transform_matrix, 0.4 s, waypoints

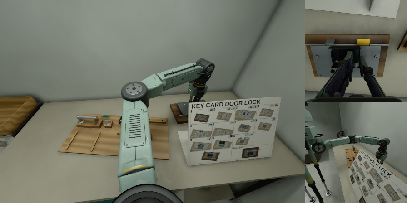R 741 -307 857, 0 0 -100, -9 100 0, 14. Base. Camera 239 -9 1355, 74 -8 -66, -10 -99 0
matrix: -0.996 -0.089 -0.001 0.741 -0.089 0.996 0.001 -0.307 0.001 0.001 -1.000 0.857; gripper: 0.014
base: 0.000 0.000 0.000

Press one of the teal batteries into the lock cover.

matrix: -0.996 -0.090 -0.003 0.741 -0.090 0.996 0.001 -0.307 0.002 0.002 -1.000 0.857; gripper: 0.000
